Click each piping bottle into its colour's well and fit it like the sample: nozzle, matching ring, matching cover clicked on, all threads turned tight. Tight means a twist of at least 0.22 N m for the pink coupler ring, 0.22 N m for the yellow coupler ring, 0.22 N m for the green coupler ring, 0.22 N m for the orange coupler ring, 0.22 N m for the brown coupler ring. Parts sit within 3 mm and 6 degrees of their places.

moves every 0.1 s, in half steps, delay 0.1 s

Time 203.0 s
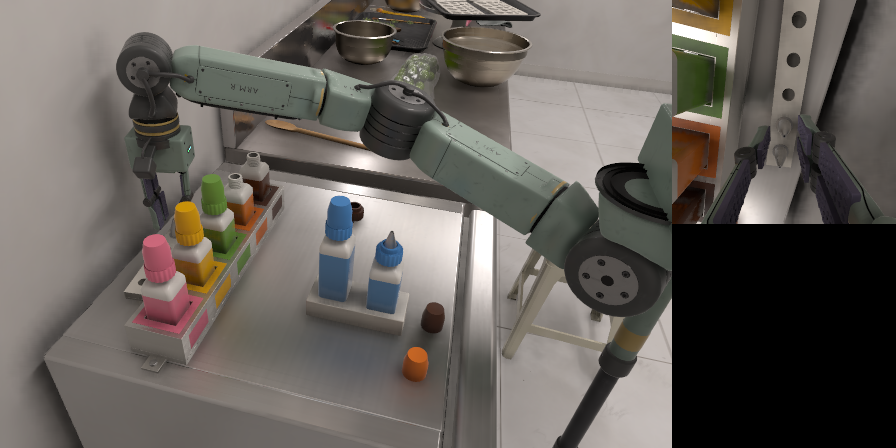C535 R440621423500600500400500504030e528579431

R500520500
R500512500
hold
hold
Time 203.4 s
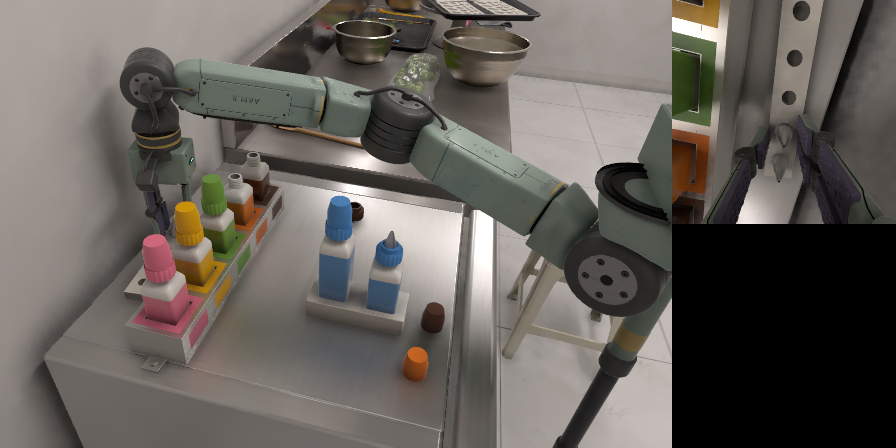C535 R440624423500600500400500504030e528580432

R500500500500500500482
hold
R500502500
hold
hold
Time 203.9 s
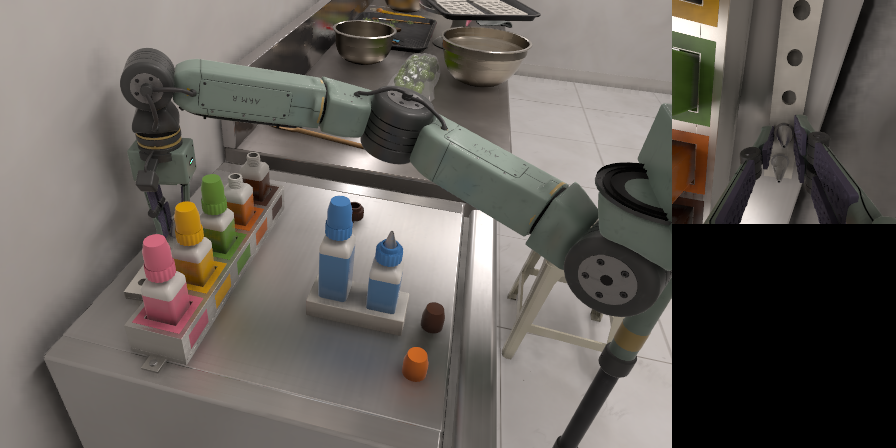C535 R440625423500600500400500504016e528581432

hold
hold
hold
R500474500500496500500
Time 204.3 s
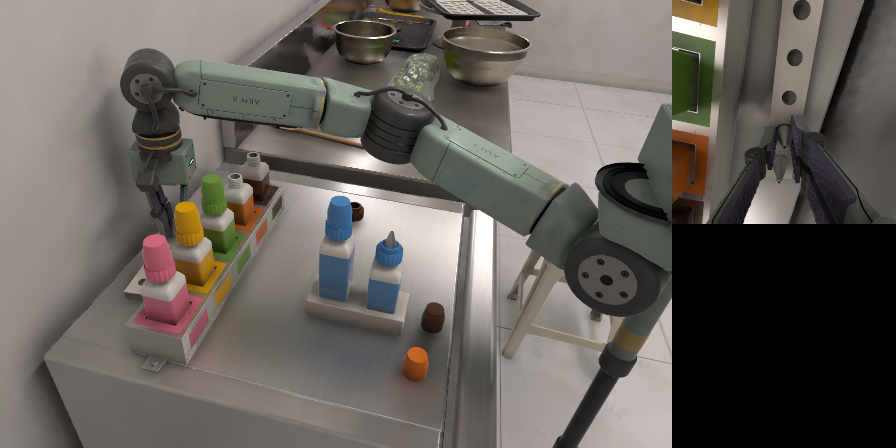C535 R440625423500600500400500504015e528581432

R500448500500492500500
R506424499500490500500
R513416501500488500500
R527414502500488500500
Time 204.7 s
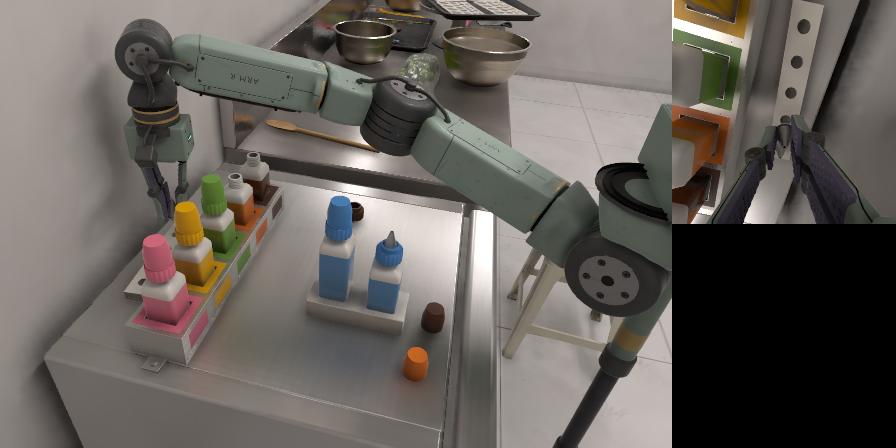C535 R441610423500600500400500496015e528573429

R539420505500488500500
R555428506500486500500
R567436506498486499500
R574448506498488499500
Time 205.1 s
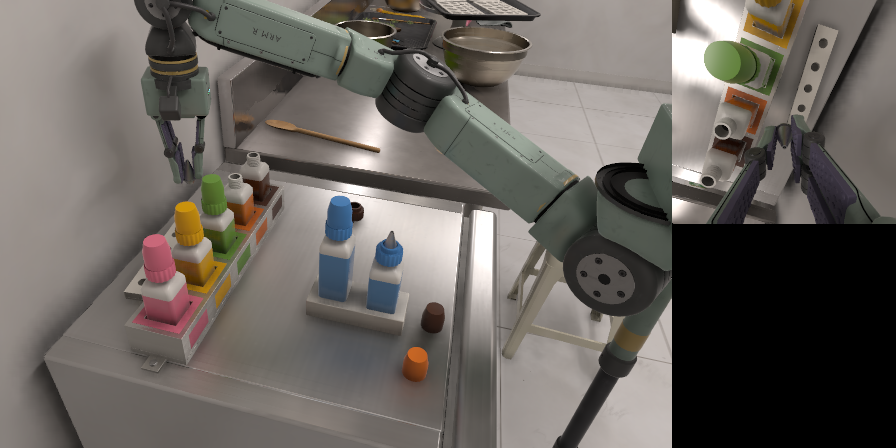C535 R452594424499600500401499486015e536565435

R571460507499488497500
R555478506499488497500
R540494504499490497500
R520502503
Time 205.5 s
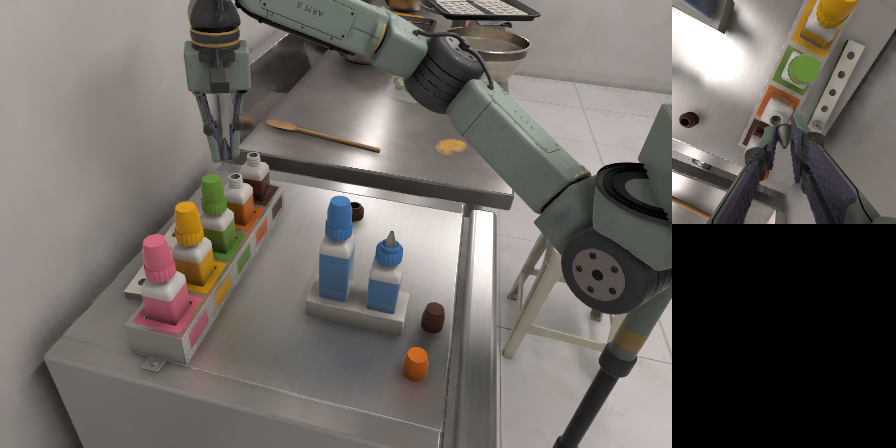C535 R465588425500600500402500478015e546563442

R506502501
hold
hold
R501516498
R501530498
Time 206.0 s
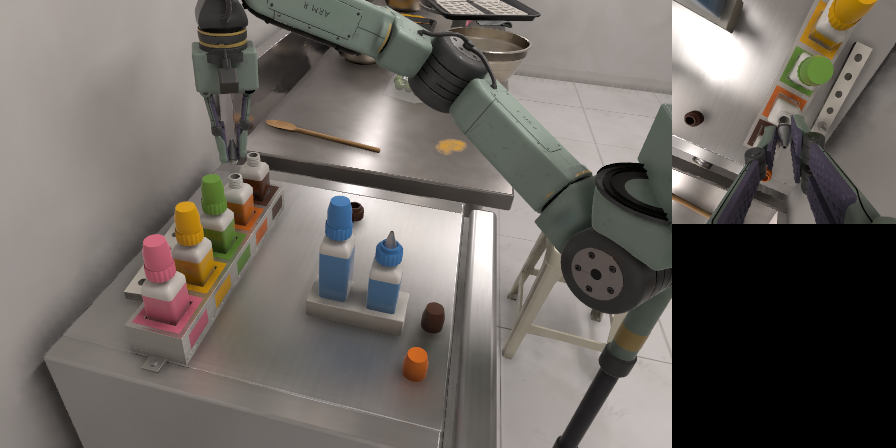C535 R466589425500600500403500478015e547564443

R501532498
R501526498
R502520501
R501516503
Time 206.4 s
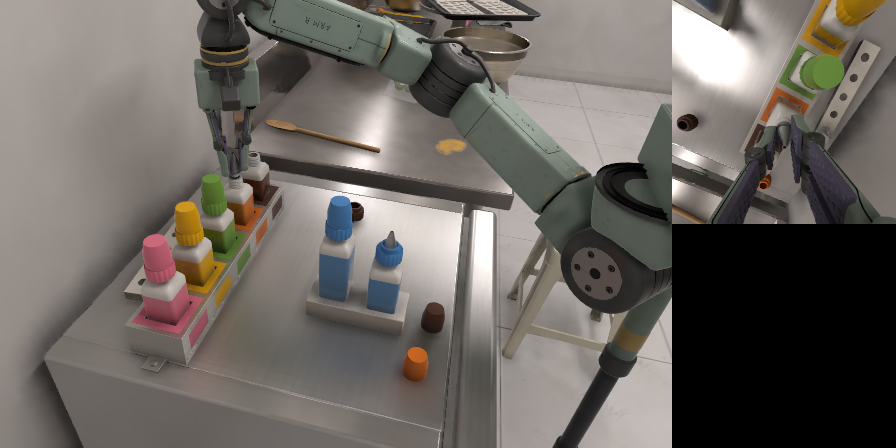C535 R466595425500600500403500478015e548567445

R500510500
hold
hold
R500500500500500500512
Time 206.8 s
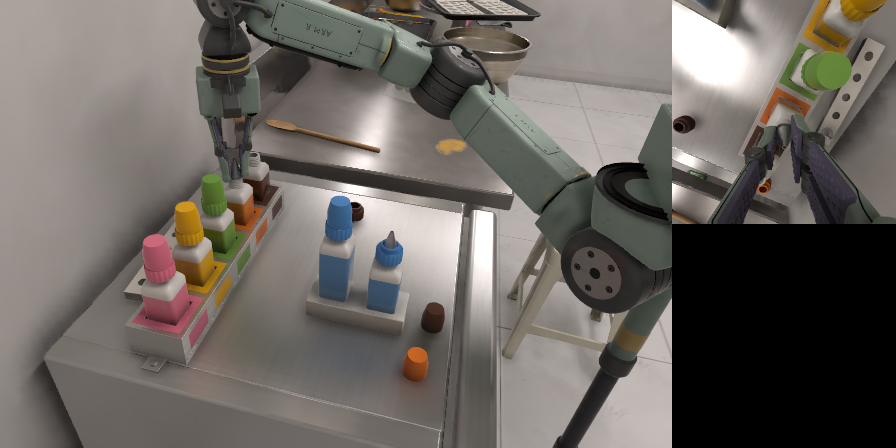C535 R466597425500600500402500478015e548567446

hold
hold
hold
hold
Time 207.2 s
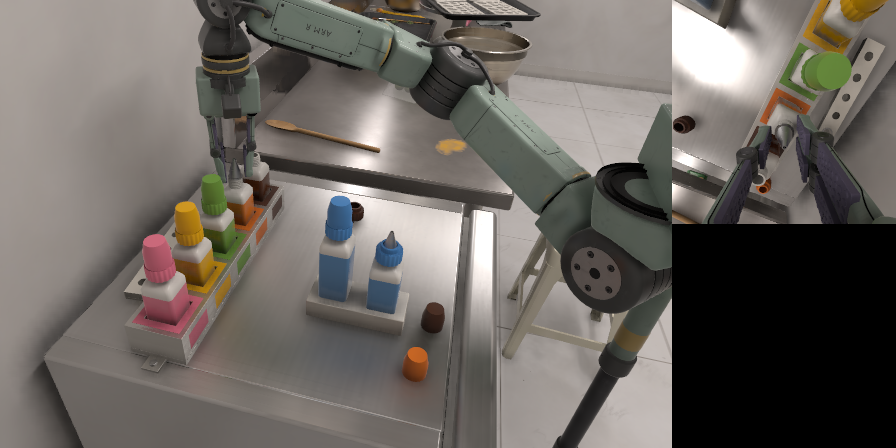C535 R466597425500600500402500478027e548567446

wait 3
R499474502
R500450504500498500500
R500446514500492500500
R501460533500486500507
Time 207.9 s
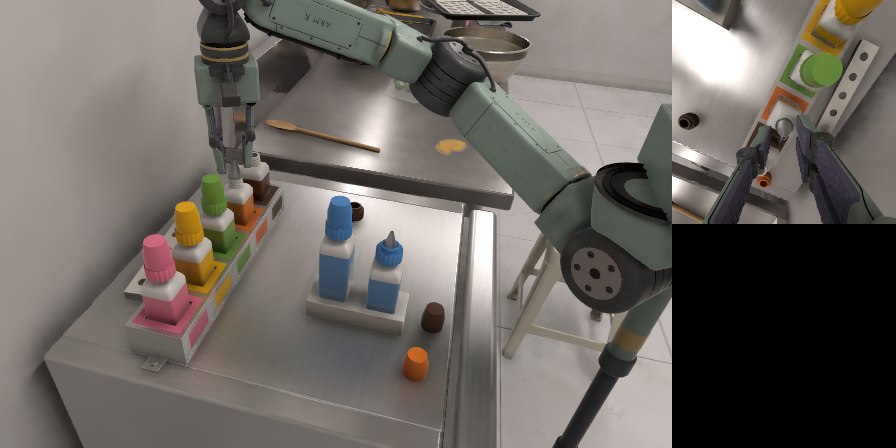C535 R466590426500600500403500476027e547563443

R499490558500480500500
R501516581500476500515
R501538593500476500500
R502550600500474500512
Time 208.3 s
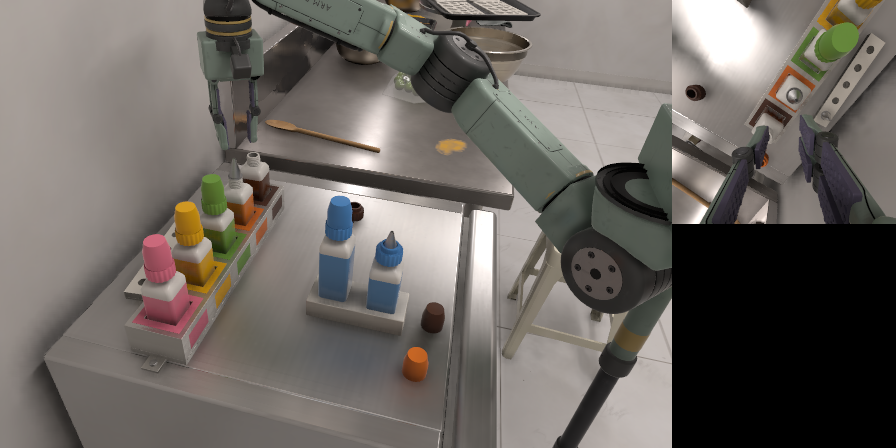C535 R466589440500600500408500462041e549565445

R502554600500474500500
R501554597502474501500
R500558594502474501500e509518512
R500564587502476501500e505518510
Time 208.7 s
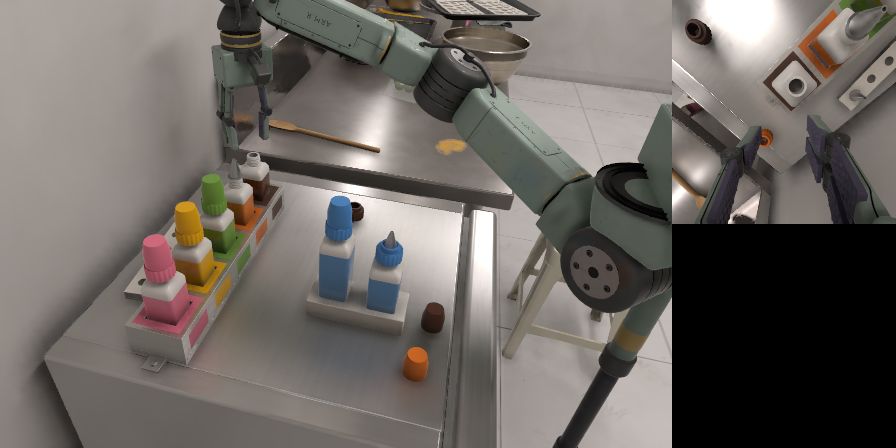C535 R467601461500600499417500445049e551571449

R502568572502476501500
R502572550502474501500
R500562526502478501500
R499548509500482500500
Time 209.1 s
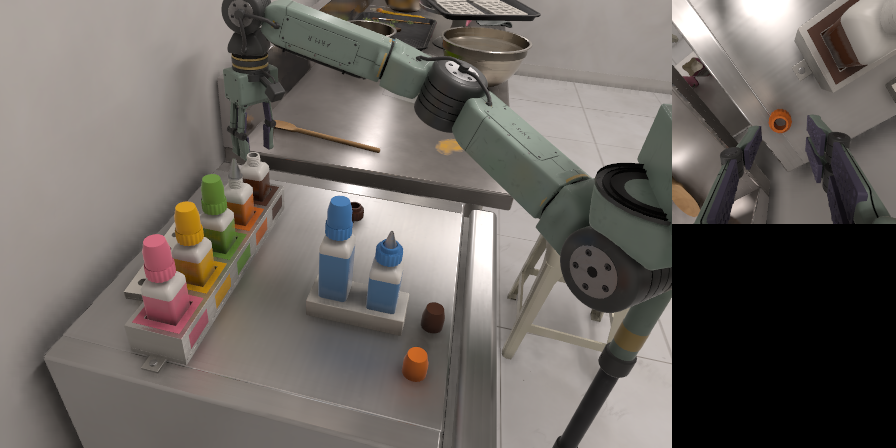C535 R467616475500600500428500430049e552578452

R499526502
hold
R500500500502500501500
hold
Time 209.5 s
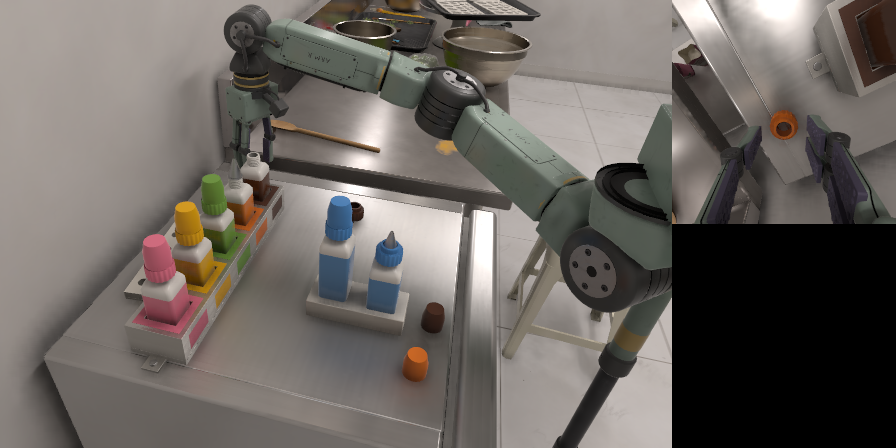C535 R467621475500600500433500426049e552579453

hold
R500514500
R501530498
R500534500
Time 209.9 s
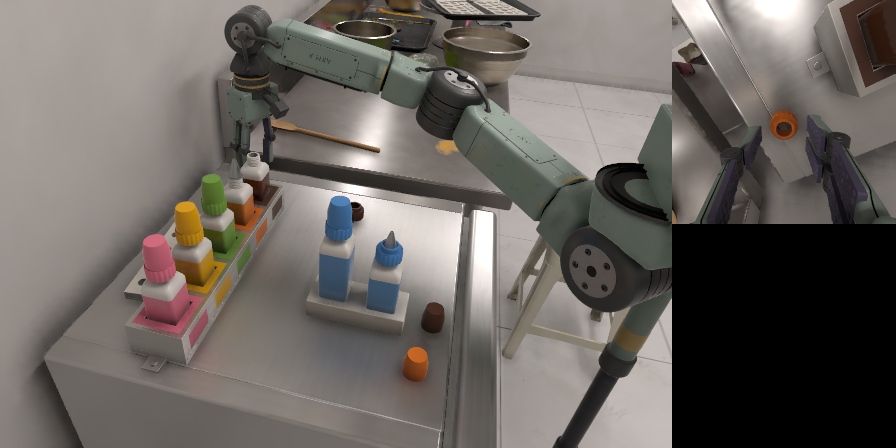C535 R467623475500600500433500426049e553581453

R500526500
R500516500
R500510500
hold
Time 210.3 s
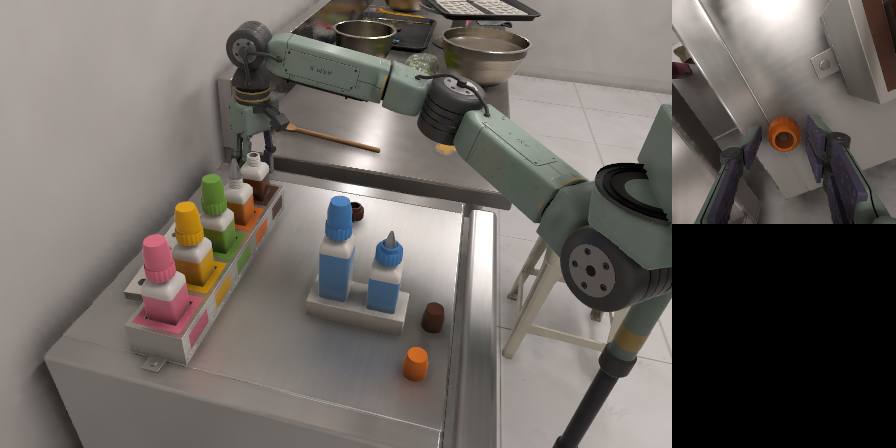C535 R467628475500600500433500426049e554583454

hold
R500498500500500500478
R500500500
hold
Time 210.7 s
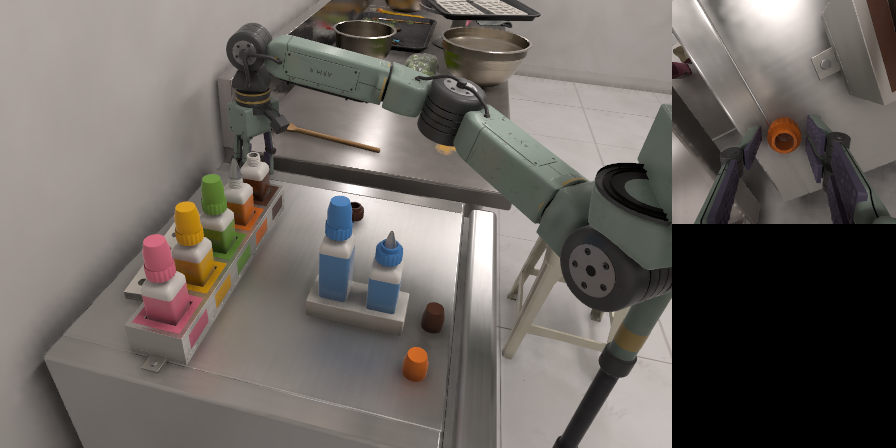C535 R467628475500600500433500426046e554583454

hold
hold
hold
R500500500500500500492
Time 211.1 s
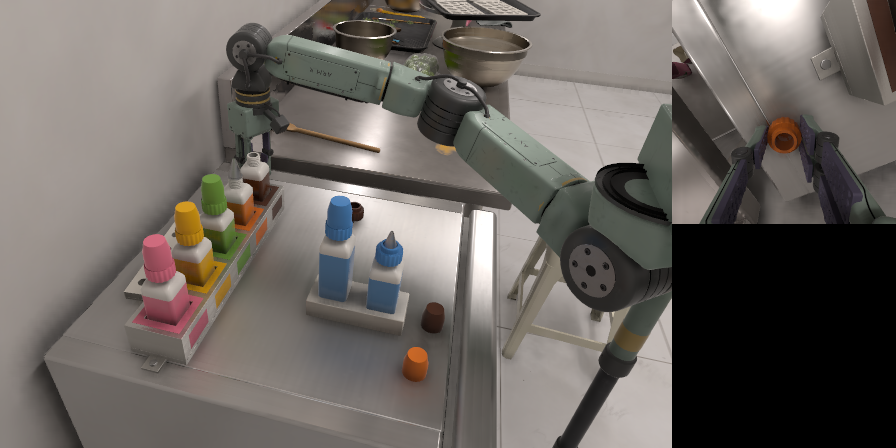C535 R467628475500600500433500426034e554583454

hold
hold
hold
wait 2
R500472500500494500500
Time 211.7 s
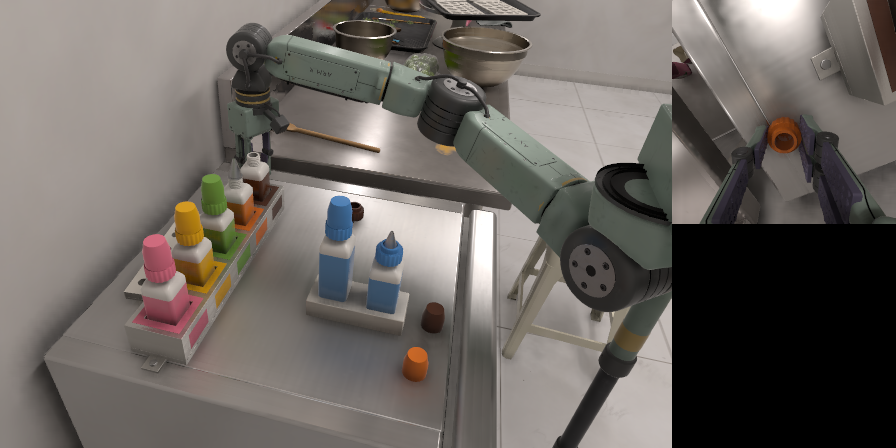C535 R467628475500600500433500426034e554583454

R501442498500486500500
R500416496500482500500
R499408490500480500500
R499410478500478500500
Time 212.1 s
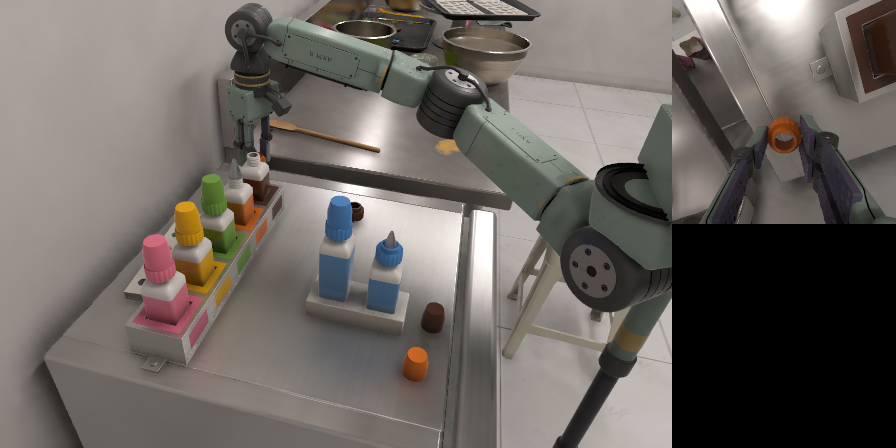C535 R467614475500600500441500419034e551575451

R499420464500478500500
R498432447500478500500
R498438428500478500500
R498448412501478498500
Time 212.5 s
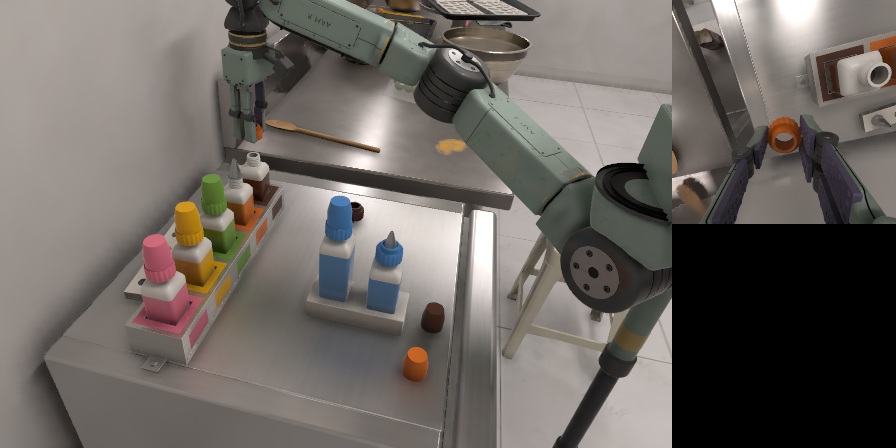C535 R467598465499600500455500411034e550567447

R498456405499478497500
R497460399498478499500
R498462400498480499500
R499466403498480499500
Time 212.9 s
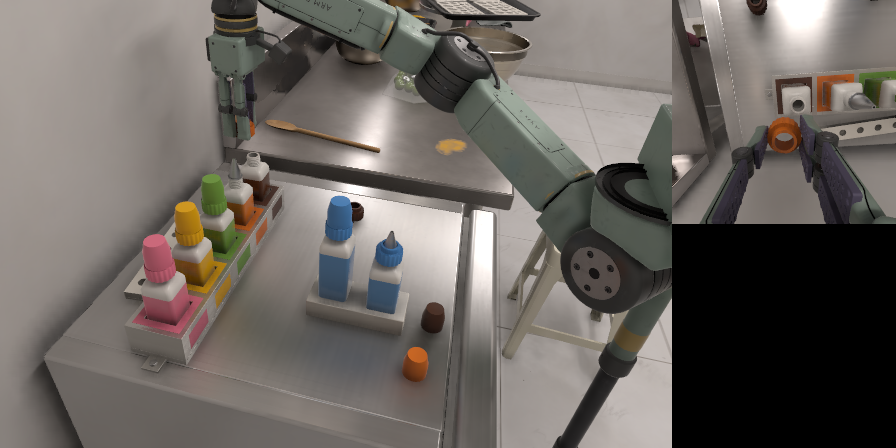C535 R466588444500600501471501404034e549562444

R498472412498478499500
R498486431497480501500
R498500454499486502500
R499504478500492500500
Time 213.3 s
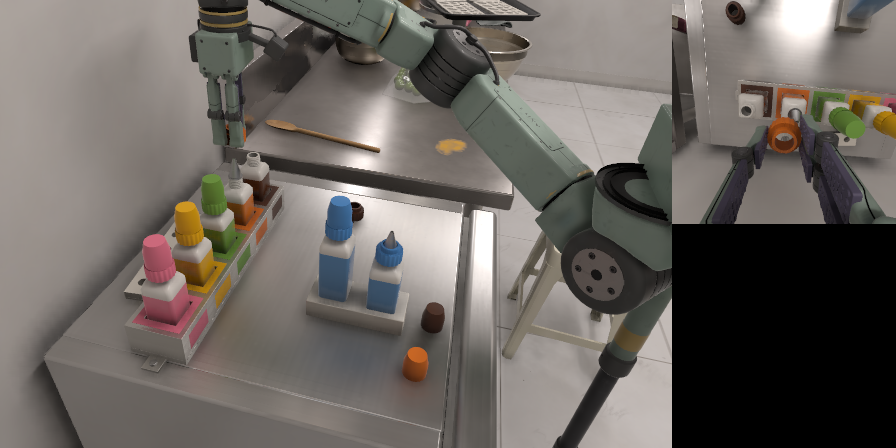C535 R466583427500600500485500401034e546560441

hold
R500500500498500499500
hold
R500504500
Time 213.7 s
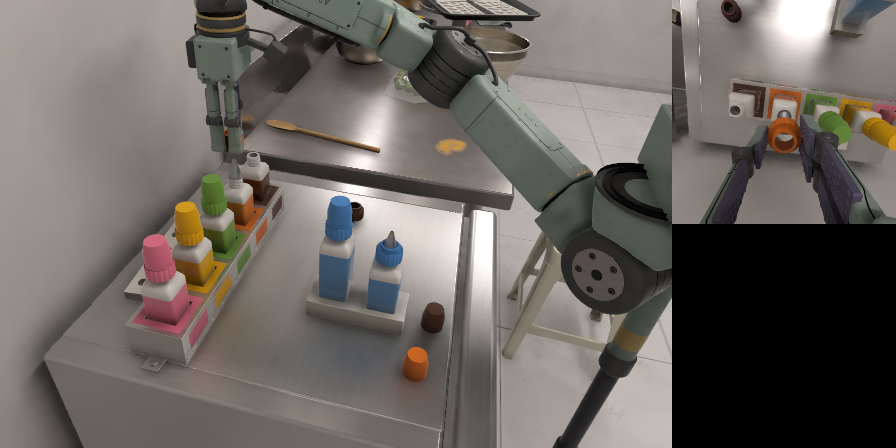C535 R466583425500600500488500401034e546561441

R500522500
R501540503
R501546503
R500544500
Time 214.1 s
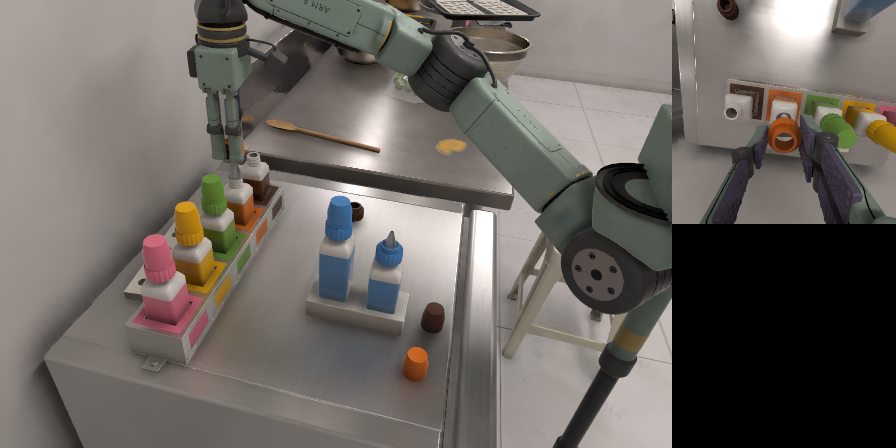C535 R466589425500600500488500401034e547564443

R501536498
R500526500
R499520502
R500514500
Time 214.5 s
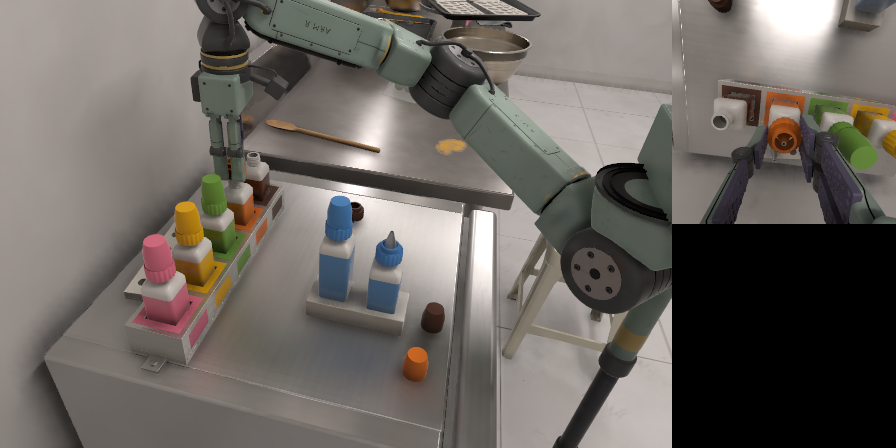C535 R466596425500600500488500401034e548568446

R500508500
hold
hold
R500504500500544500500
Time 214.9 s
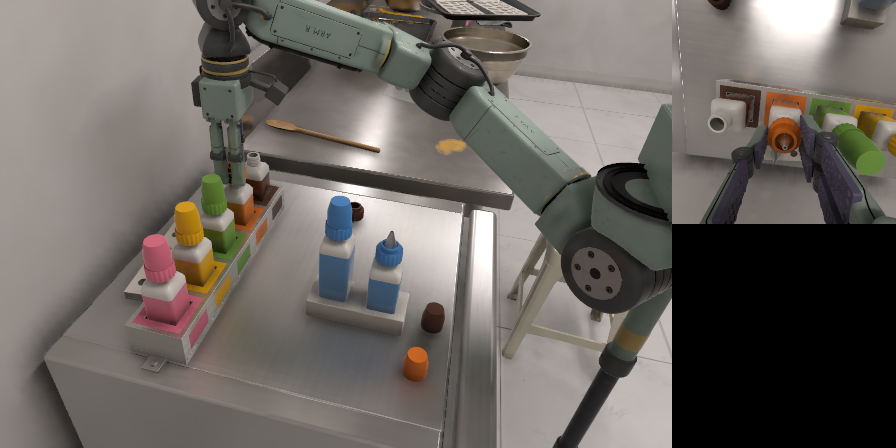C535 R466597425500600500488500401034e548568446

R500504500500588500500
R500504500500604500500
R500504500500608500500
R500504500500606500500
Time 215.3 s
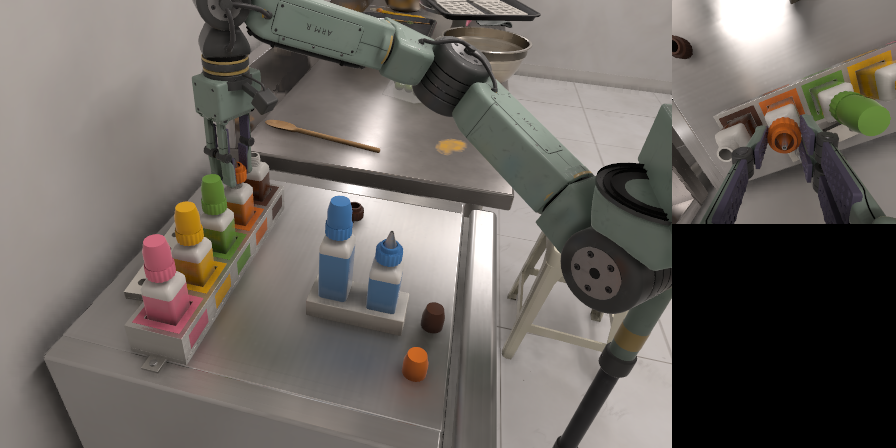C535 R466597425500600500425500433034e549565445

R500504500500606500500
R500504500500608500500
R500504500500606500500
R500504500500608500500
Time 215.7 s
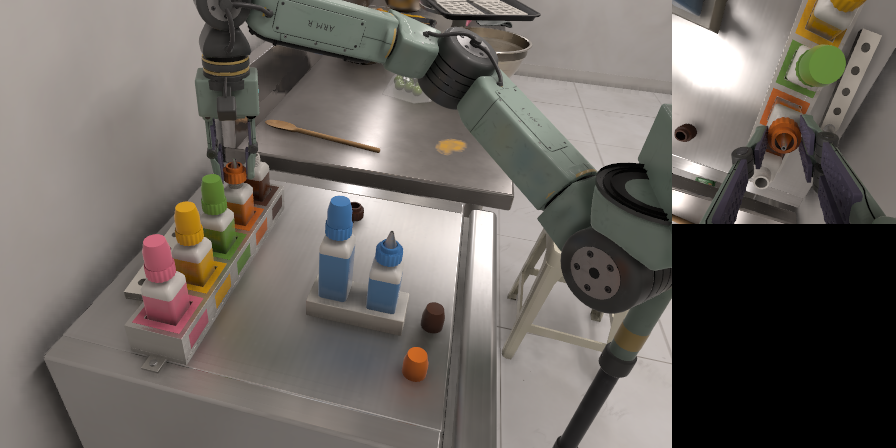C535 R466597425500600500400500507034e551561444

R500504500500606500500
R500504500500606500500
R500502500500608500500e502492497
R499502502500608500500
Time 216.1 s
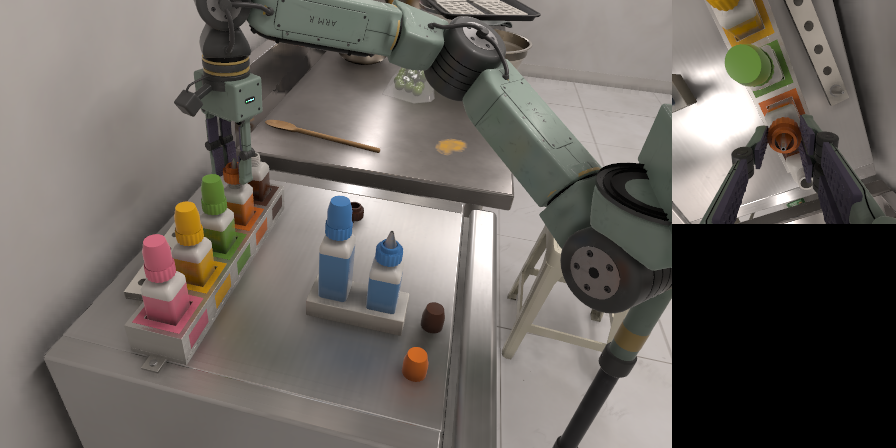C535 R466598425500600500435500576034e552558443

R499502502500608500500e501496498
R500502500500606500500e498506503
R499502502500606500500
R499502502500604500500e500500500
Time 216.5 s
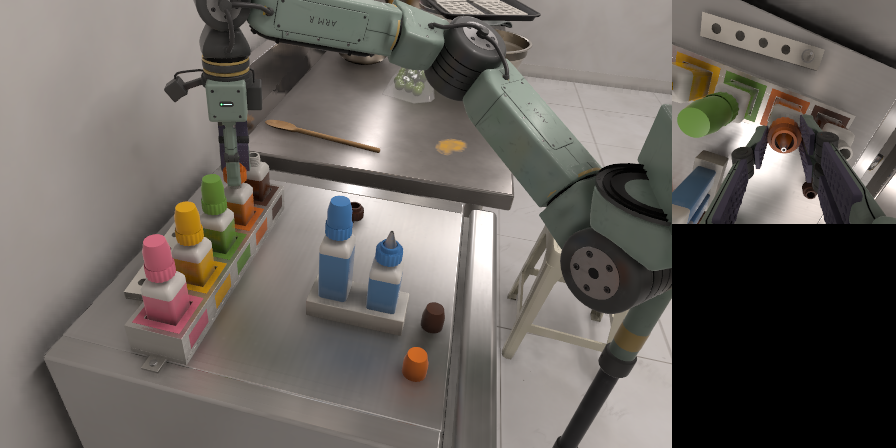C535 R466598425500600500508500600034e552557443

R499502502500608500500e499504502
R499502502500608500500
R500502500500608500500e499502502
R499502502500606500500
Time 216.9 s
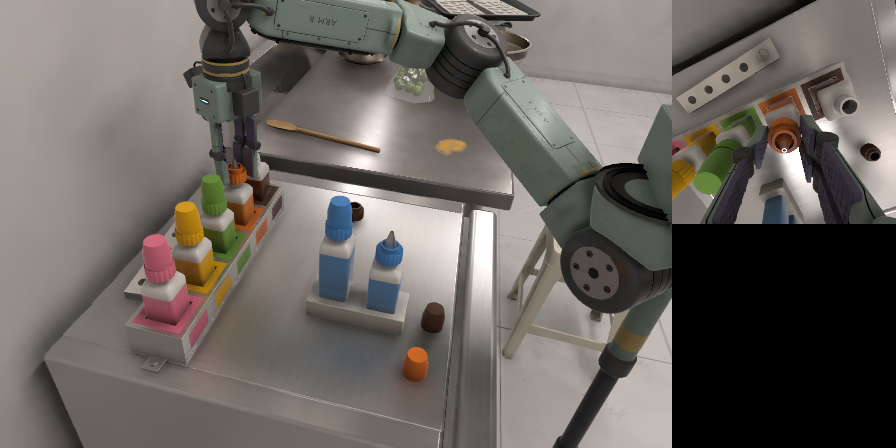C535 R466598425500600500578500563034e552558443

R499502502500604500500e501496498
R500500500500606500500e499506502
R500500500500598500500
R500500500500562500500
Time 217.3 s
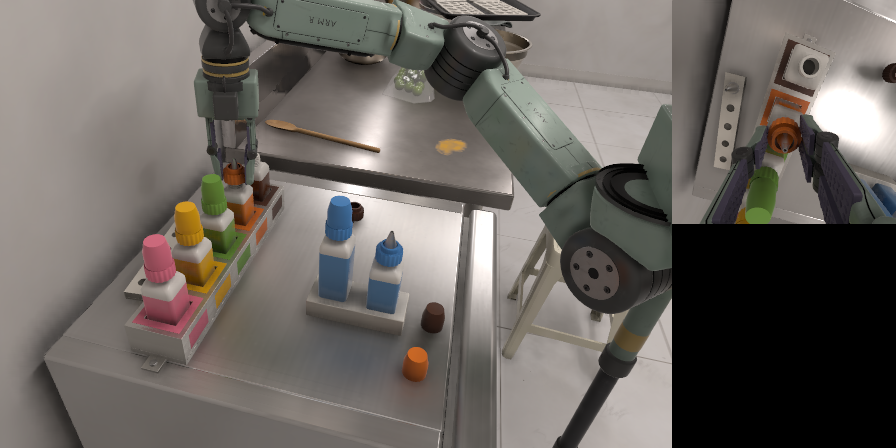C535 R466598425500600500600500491034e552558443

hold
hold
hold
R502502501500494500510
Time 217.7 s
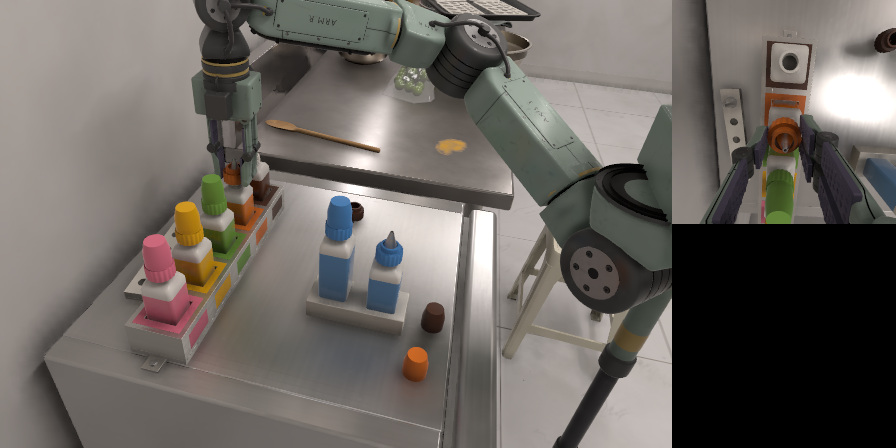C535 R466598425500600500598500481034e552557443

R502502501500482500500
R500502500500446500500
R498502499500410500500
R498502499500394500500
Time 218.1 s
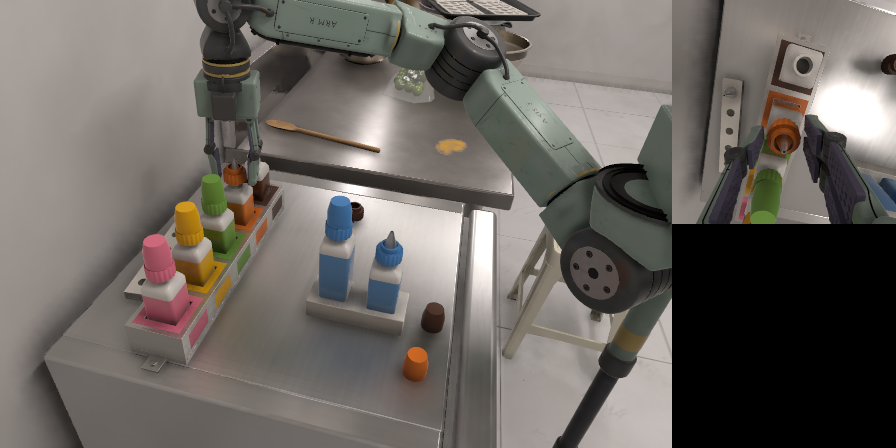C535 R466598425500600500598500519044e552559444

R500500500500390500500
R500500500500390500500
R500500500500392500500
R500500500500392500500
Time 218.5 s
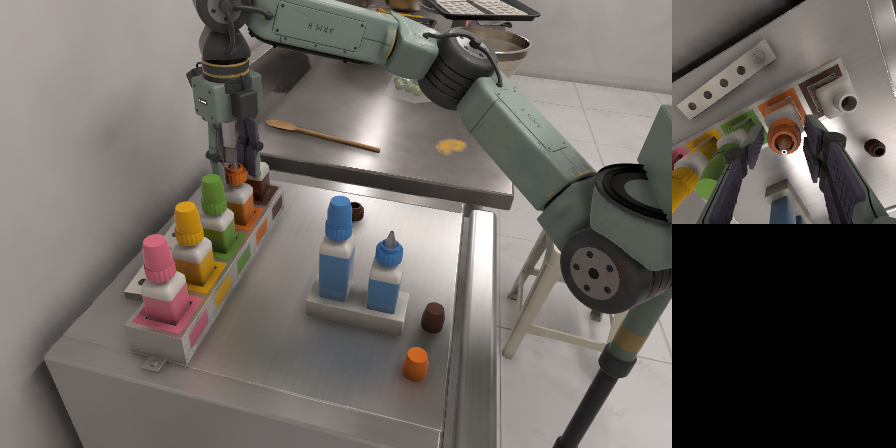C535 R466598425500600500553500585044e550564445

R500500500500390500500
R500500500500394500500
R500500500500392500500
R500500500500390500500
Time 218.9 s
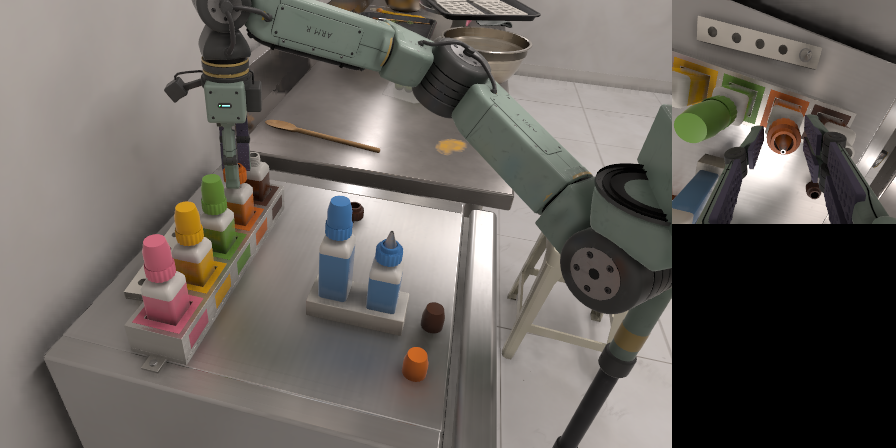C535 R466598425500600500474500596044e548567446

R500500500500390500500e500498500
R500500500500390500500
R500500500500392500500
R500502500500392500500e500498500
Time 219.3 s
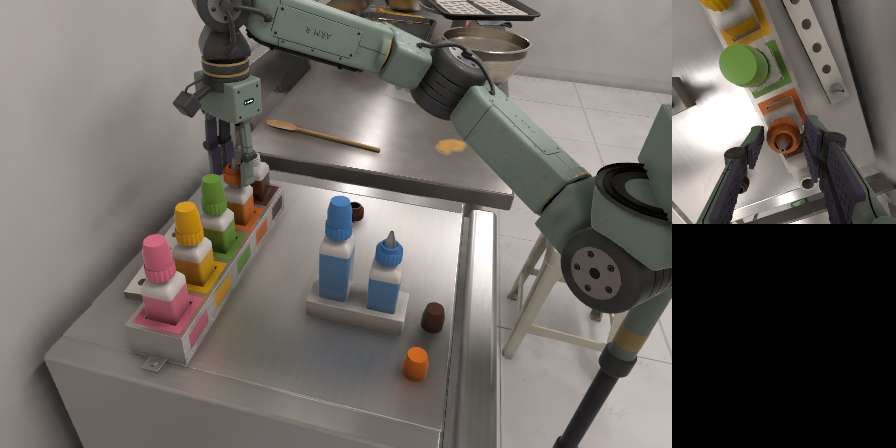C535 R466598425500600500411500546044e548568446

R500500500500390500500e506490499
R500498500500392500500
R500500500500390500500
R500502500500388500500e503494499
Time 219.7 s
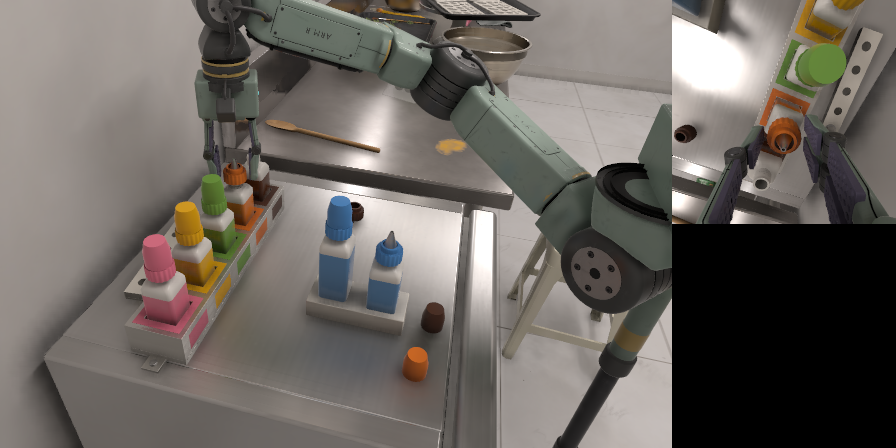C535 R466598425500600500406500467044e548568446

R500500500500388500500
R500498500500392500500
R500500500500392500500
R500502500500392500500
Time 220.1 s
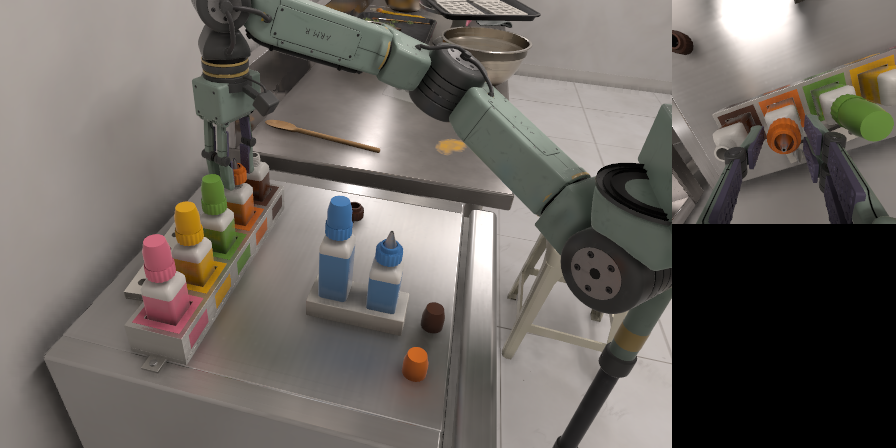C535 R466598425500600500461500408044e548569446

R500500500500400500484
R500500500500442500500
R500500500500498500500
R500500500500552500500
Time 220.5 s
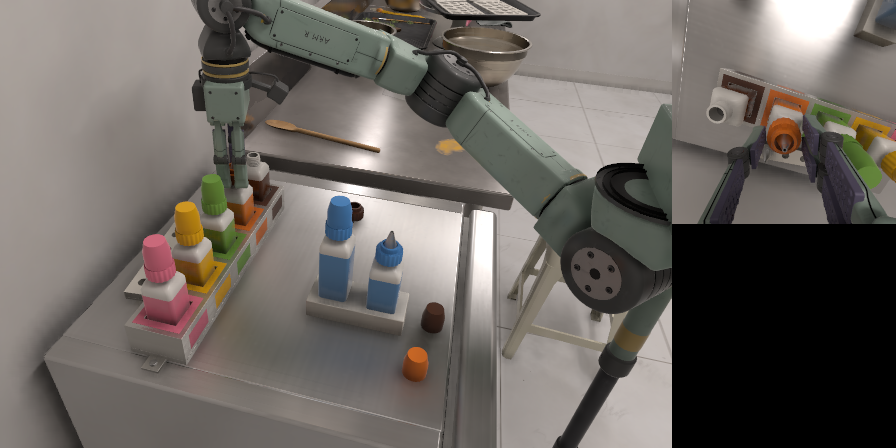C535 R466598425500600500501500400035e547571446

R500500500500590500500
R500500500500606500500
R500500500500608500492
R500500500500610500500
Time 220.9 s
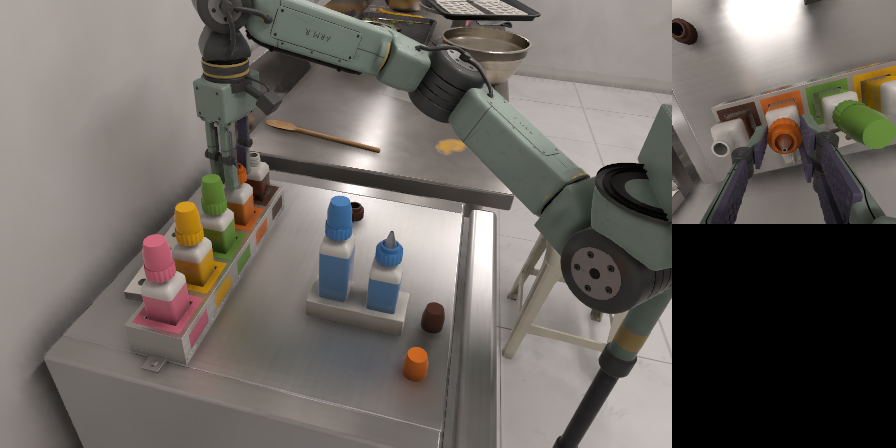C535 R466598425500600500434500425034e548568446

R500500500500610500500e509476496
R500500500500608500500
R500498500500608500500
R500498500500608500500
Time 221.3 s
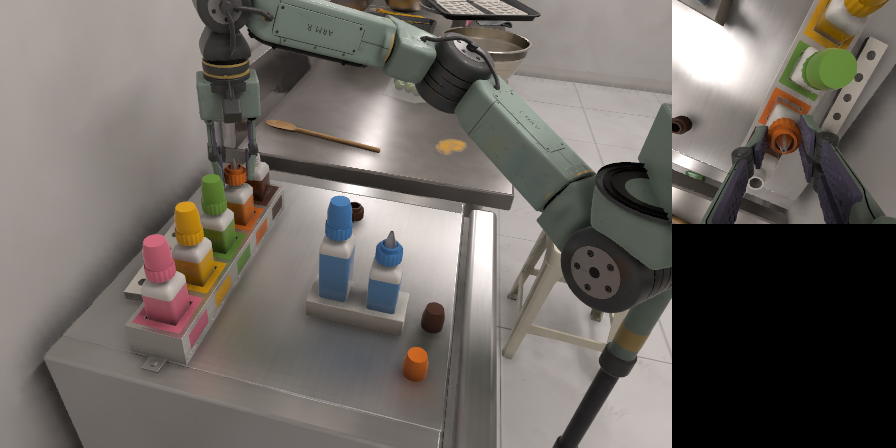C535 R466598425500600500400500497034e550563445

R500498500500610500500
R498498499500610500500
R500498500500608500500
R500498500500608500500
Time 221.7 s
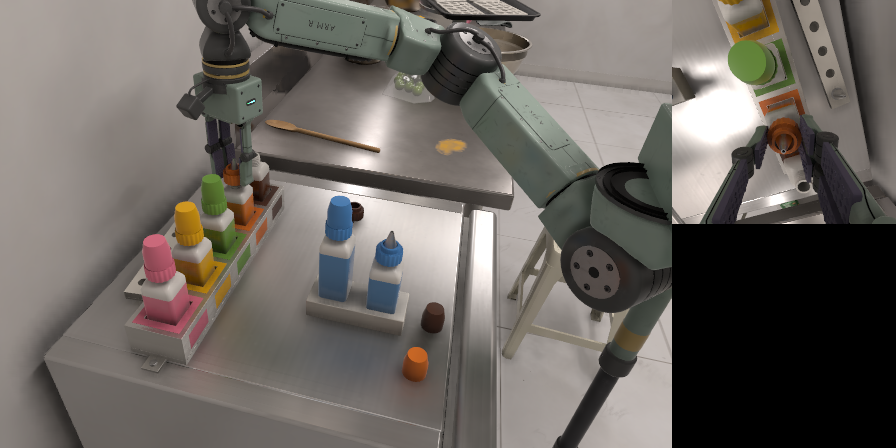C535 R466598425500600500430500571034e552559444

R499498502500608500500e503488495
R499498502500610500500e499498497
R499498502500608500500
R499498502500610500500e498500499
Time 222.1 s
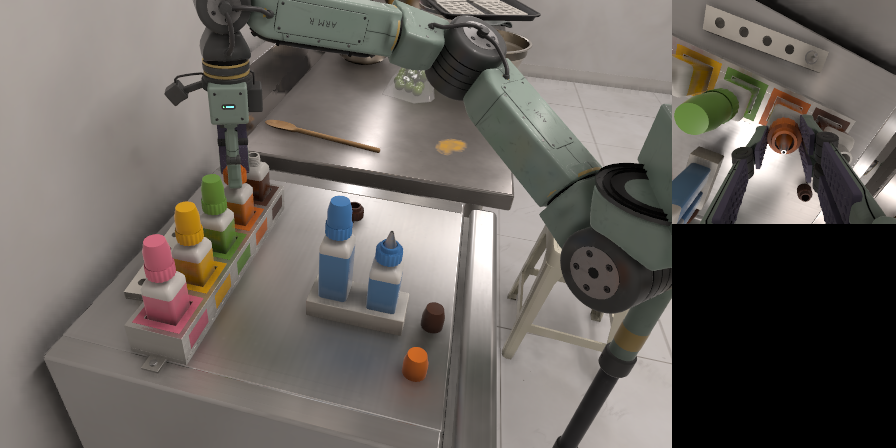C535 R466599425500600500505500600034e552557443

R499496502500608500500
R499496502500610500500e497504501
R499496502500610500500e496508502
R499496502500608500500
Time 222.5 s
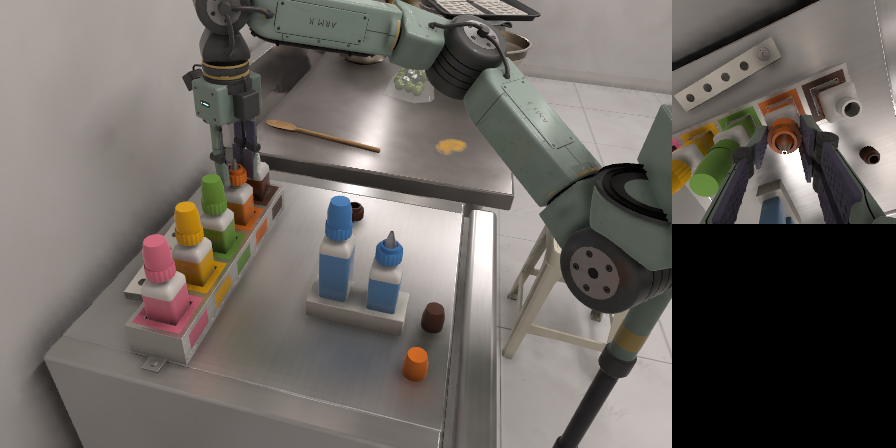C535 R466599425500600500576500565034e552558443

R500496500500606500500e500500500
R502496501500610500500
R502496501500604500500e502492497
R502496501500564500500
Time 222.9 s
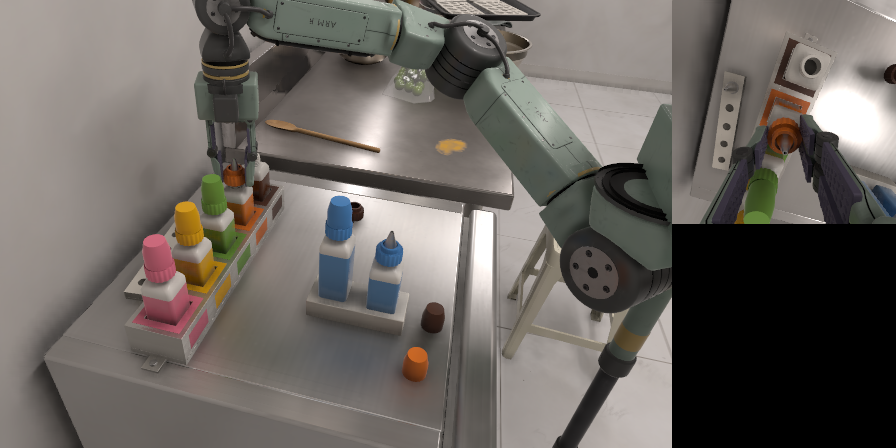C535 R466599425500600500600500492034e552557443

hold
hold
hold
R500498500500494500510
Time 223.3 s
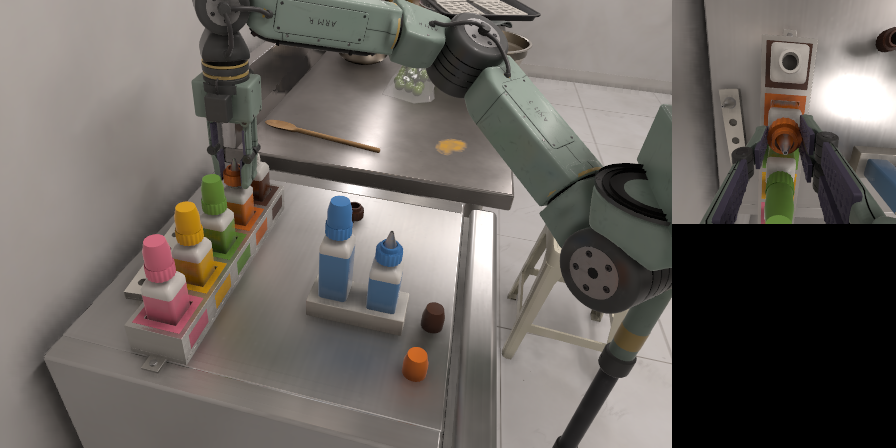C535 R466599425500600500598500481034e552557443

R500500500500482500500
R500500500500446500500
R500502500500408500500
R500502500500392500500
